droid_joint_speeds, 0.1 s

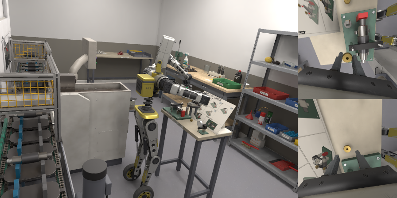R joints 77 35 -93 104 77 -83 -25, 412 -118 77, -1 -1 -100, -100 -8 1, 50. L joints 120 21 -127 103 -66 62 140, 422 84 184, 1 0 -100, -96 29 -1, 29. Torso joints 482. Base. Camera -808 -1735 862, 39 86 -33, 92 -38 12

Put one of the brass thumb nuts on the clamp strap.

[0.00, 0.00, 0.00, -0.01, 0.00, 0.00, 0.00, 0.55, 0.03, -0.04, -0.04, 0.15, -0.02, -0.03, 0.25, 1.00, 0.000, 0.000, 0.000, 0.00]
